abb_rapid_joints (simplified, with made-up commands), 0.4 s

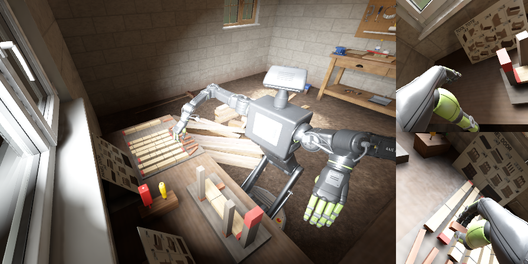R joints 98 97 -102 118 75 -52 20, 402 -422 129, -1 0 -100, 99 10 -1, 11, tips 15 34 124, 23 60 125, 6 60 125, -10 42 56, -22 41 51. L joints 8 110 23 117 95 -81 48, 385 382 361, 0 0 -100, -97 -26 0, 96, tips 15 12 123, 21 -106 124, 4 -106 125, -13 -107 122, -28 -104 102. Torso joints 411. Base. Camera 860 440 896, -46 -66 -59, -81 59 -3
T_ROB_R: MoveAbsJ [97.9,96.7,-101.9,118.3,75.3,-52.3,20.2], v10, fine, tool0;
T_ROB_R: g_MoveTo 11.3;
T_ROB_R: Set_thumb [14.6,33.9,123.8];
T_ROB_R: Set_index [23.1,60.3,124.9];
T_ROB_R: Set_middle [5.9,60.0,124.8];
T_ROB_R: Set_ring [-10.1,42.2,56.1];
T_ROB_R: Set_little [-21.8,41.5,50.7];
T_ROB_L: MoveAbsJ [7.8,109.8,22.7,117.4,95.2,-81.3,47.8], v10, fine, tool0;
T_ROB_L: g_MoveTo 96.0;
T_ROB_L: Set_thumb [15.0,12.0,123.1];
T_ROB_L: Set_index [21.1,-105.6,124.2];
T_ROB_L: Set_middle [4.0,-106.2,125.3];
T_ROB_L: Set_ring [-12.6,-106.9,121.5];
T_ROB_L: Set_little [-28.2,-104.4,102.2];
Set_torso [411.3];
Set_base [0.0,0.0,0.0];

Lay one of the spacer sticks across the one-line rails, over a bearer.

T_ROB_R: MoveAbsJ [94.9,84.3,-99.4,122.1,82.9,-49.7,8.7], v300, fine, tool0;
T_ROB_R: g_MoveTo 0.0;
T_ROB_R: Set_thumb [15.3,47.0,119.7];
T_ROB_R: Set_index [22.6,54.6,122.3];
T_ROB_R: Set_middle [5.6,53.3,121.7];
T_ROB_R: Set_ring [-10.6,41.7,56.7];
T_ROB_R: Set_little [-21.4,41.5,50.7];
